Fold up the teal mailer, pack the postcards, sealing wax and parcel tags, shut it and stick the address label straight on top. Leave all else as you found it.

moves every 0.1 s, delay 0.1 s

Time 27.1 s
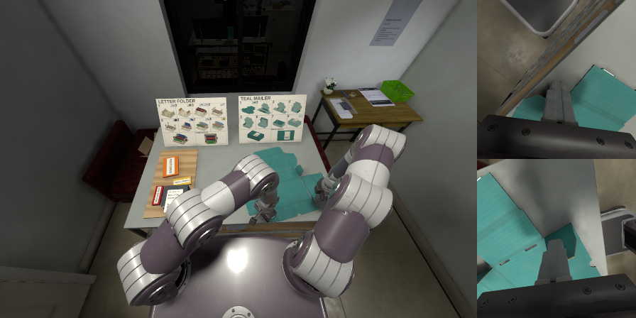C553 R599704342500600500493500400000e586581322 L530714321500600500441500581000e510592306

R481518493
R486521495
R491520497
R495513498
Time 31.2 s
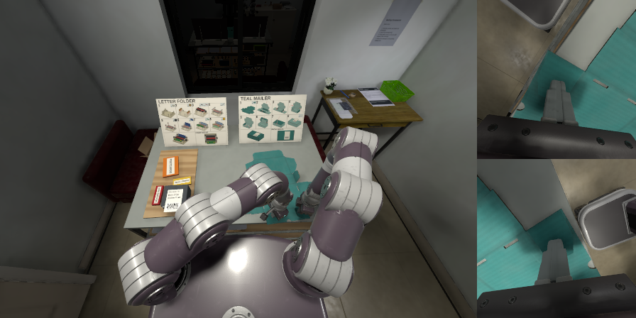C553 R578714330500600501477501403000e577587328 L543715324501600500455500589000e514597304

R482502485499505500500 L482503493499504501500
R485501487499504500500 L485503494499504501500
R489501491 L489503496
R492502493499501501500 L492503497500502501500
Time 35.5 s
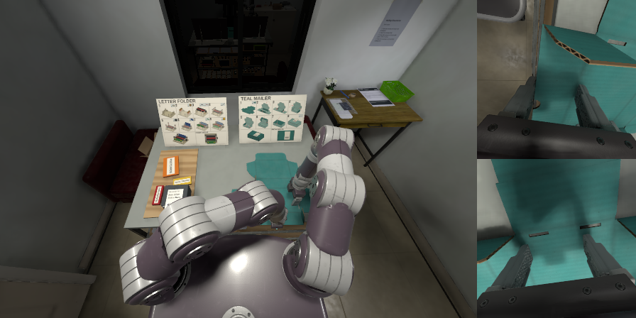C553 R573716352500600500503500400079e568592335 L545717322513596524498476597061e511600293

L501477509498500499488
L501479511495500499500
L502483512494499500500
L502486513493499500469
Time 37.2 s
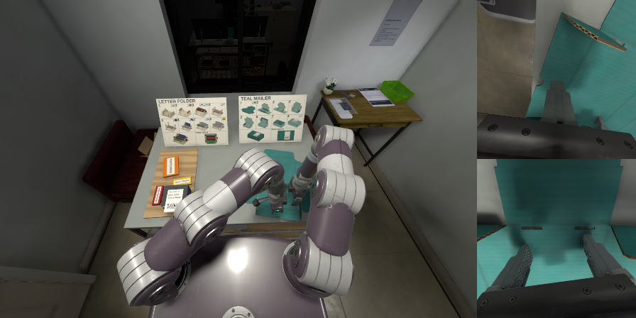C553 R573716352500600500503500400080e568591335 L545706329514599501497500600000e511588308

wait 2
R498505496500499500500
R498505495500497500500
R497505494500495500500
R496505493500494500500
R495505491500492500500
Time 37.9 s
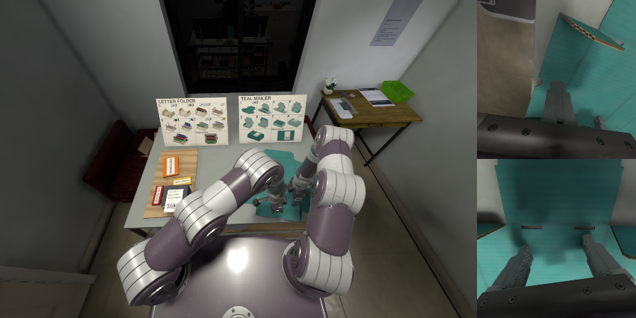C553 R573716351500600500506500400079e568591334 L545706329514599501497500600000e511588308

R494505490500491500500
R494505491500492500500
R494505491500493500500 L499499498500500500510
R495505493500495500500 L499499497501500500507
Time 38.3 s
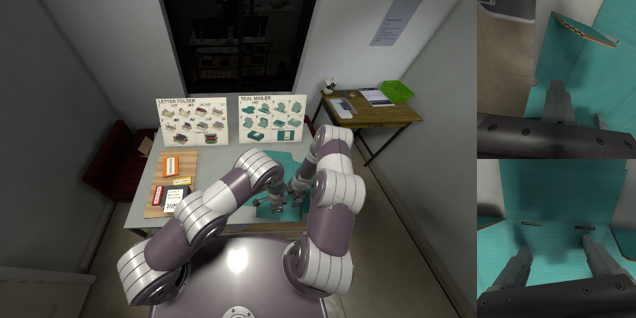C553 R572716350500600500516500401079e567591334 L545706328514599501497500600000e511587308

R496505494500496500500 L499500496502500500507
R496502494 L499501494504500501500
R497498495 L499502492506500501526
R495492498500503500500 L499502491508500501500
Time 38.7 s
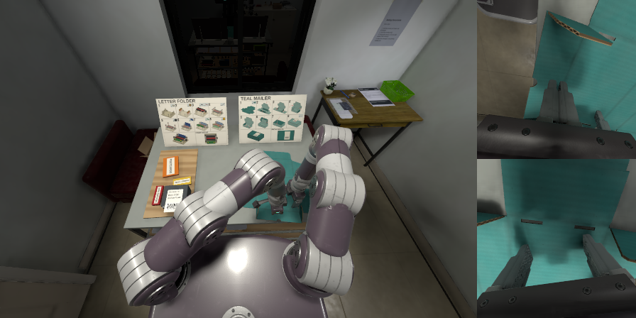C553 R571716348500600500522500402080e566591334 L545706327514599504497497600004e512587306

R494487501500506500500 L500501489507500500500
R495490500500505500500 L500500492504500499500
hold
R498500500500501500504 L499500499500500500513
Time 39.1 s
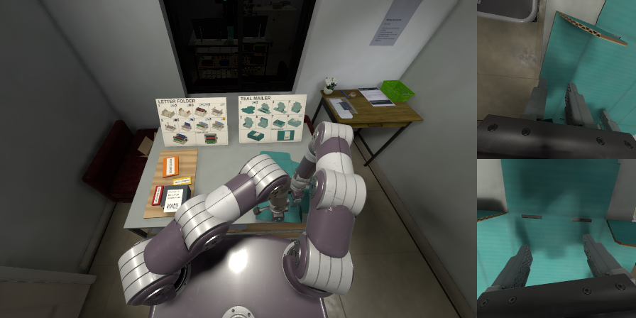C553 R569712348500600500516500401080e564587333 L545707324514598512497488599030e515586302

R494501502500506500500 L499501496502500500500
R490502503500511500510 L499501491505499500513
R491505501500509500500 L500501489507500500500
R495509499500504500500 L499501489508500500504
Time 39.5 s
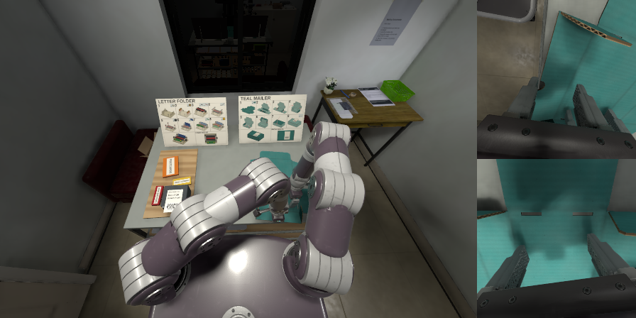C553 R566713349500600500507500400091e562588334 L545708322513598515497485599056e514587298

R498510499 L497502491506500500500
R499510500 L498502494503499500500
R500509500 L498502497
R500511500
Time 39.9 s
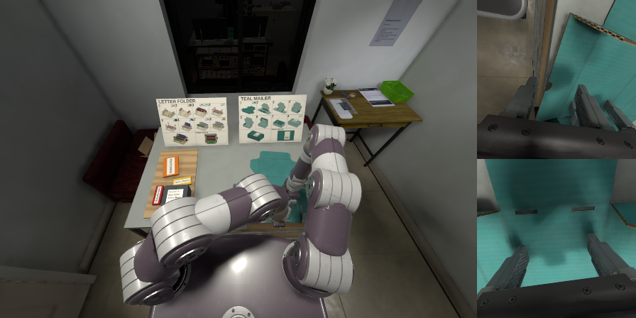C553 R566716350500600500504500400090e563591336 L546708320514596524497476597060e511590292

hold
hold
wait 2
L501500502
hold
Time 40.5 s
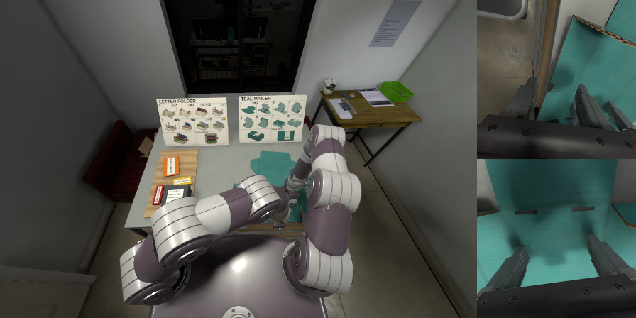C553 R566716351500600500504500400090e563591336 L546708320514596524497476597060e511591292

hold
hold
L497502505500503500500
L493504509500506500500
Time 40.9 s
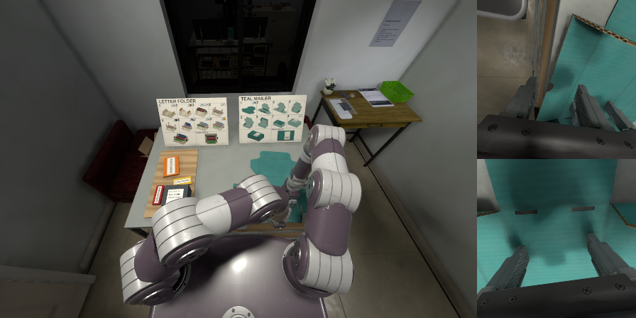C553 R566716351500600500504500400090e563591336 L546708320514596524497476597060e511591292

L490506513500508500500
L489508514500508500500
L493510512500506500500
L498511509
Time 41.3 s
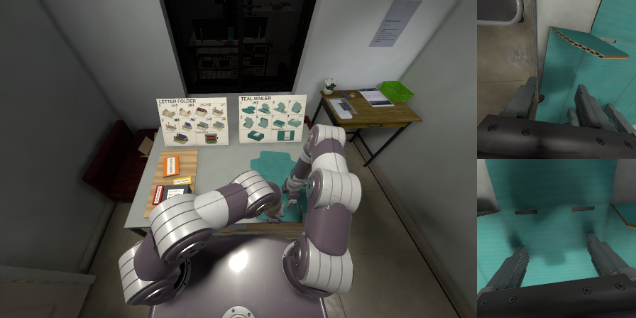C553 R566716351500600500504500400090e563591336 L542711325516596522508476597060e508593296

L501505510
L501497511
L502488514498500500500
L503485516497499501497
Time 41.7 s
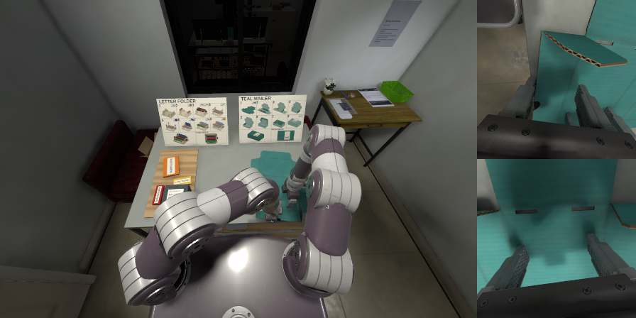C553 R566716351500600500503500400090e563591337 L542712328516596521510477597062e509594299

L503489513498499500500
hold
Le497502499
Le496503497
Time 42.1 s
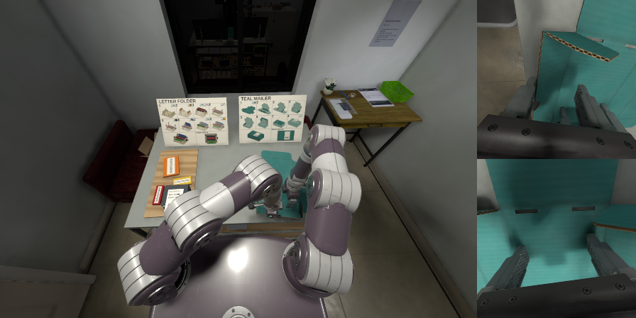C553 R566716351500600500503500400090e563591337 L542709330516597518510481598060e511589305

R499511498 Le495504497
L502499507500499501490e497502499
L502495510497499501500e493501501
R500501502500500500500 L500500501500500500500e499500499
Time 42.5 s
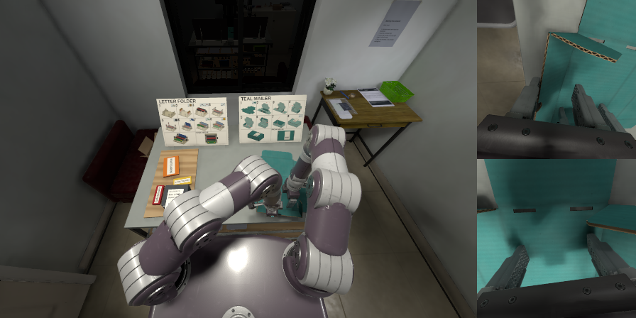C553 R566716351500600500503500400090e563591337 L542709331515597518509481598051e511589305

Le501501497
hold
hold
hold
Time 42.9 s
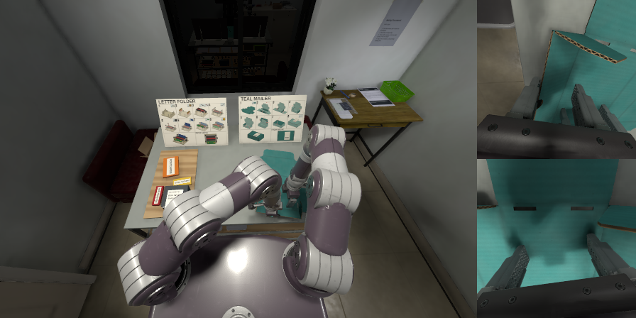C553 R566716351500600500503500400091e562591335 L541710329516597517510481598050e510589303

L500498498501501499500
R499503498 L500499498502501499504
R499505498 L501502499504502499500
R499508498 L502504501506504499506
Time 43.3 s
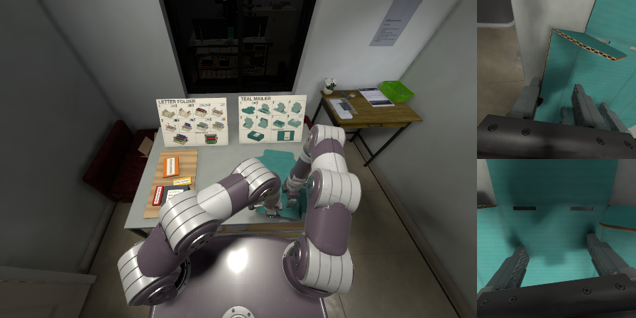C553 R566716351500600500503500400091e563591336 L542710329517597519511479597055e509590302

R499509498 L502503503505503499500
R499510497 L502502504504502499500
R499511497
hold
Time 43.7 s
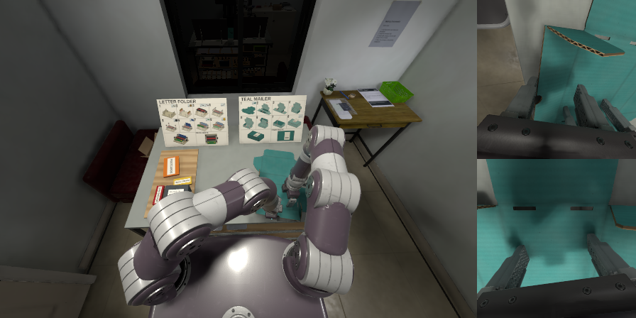C553 R567716352500600500503500400091e563592337 L543711330519595524515473595058e506594299

hold
hold
R499510497 L501502502
L500503500500500500500
L499506500499500501500
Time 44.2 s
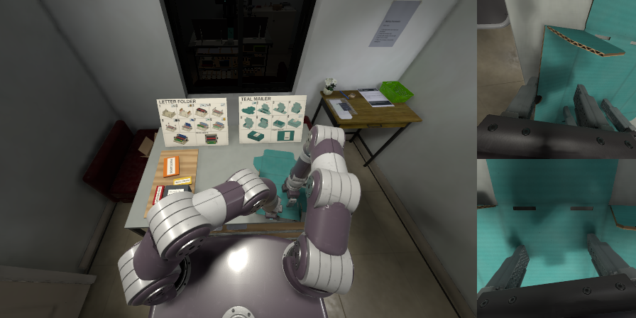C553 R567716352500600500503500400091e563592337 L543711330519595524515473595057e506594298

L499510502
L498510506499500501500
L498507509
L499504510
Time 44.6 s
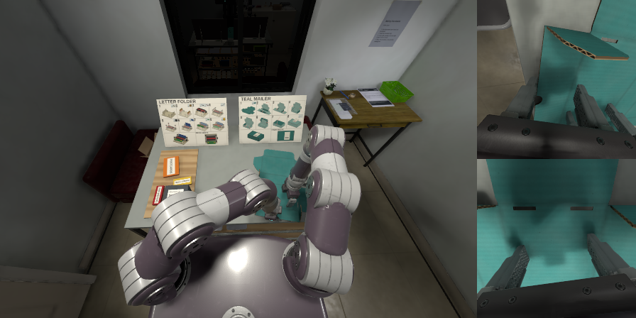C553 R566716352500600500503500400090e563592337 L542714329518596522515475596058e507596300

L501501510
L501497508
R499510498 L502494508501500500500
L502489511
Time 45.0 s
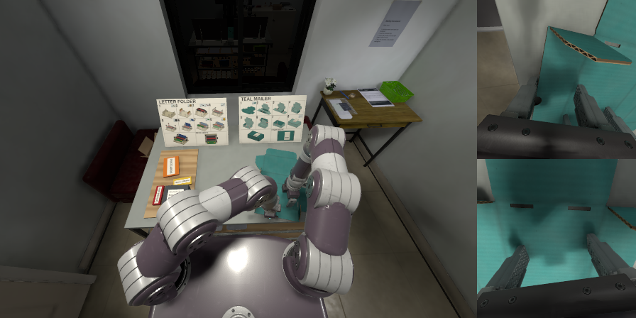C553 R567716352500600500502500400091e563592337 L542715331517596521515476596058e508596302

L503485514501500500494
L504486515500500500500
L505489515498499500500
L505491516498499500500
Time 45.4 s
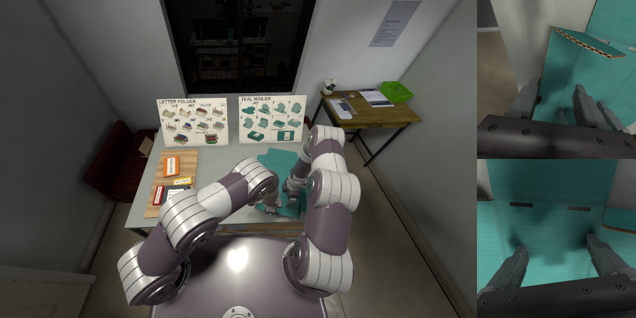C553 R567716352500600500502500400090e563592337 L542709334517596520517477596053e509590305

L504494514
hold
hold
Le496504499
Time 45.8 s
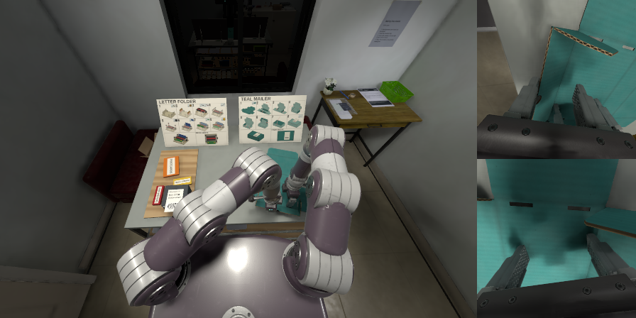C553 R567716352500600500502500400090e563592337 L542707336517597518516480597053e511587309

Le494505497
Le494506497
L503500509501500500480
L503498513497500501500
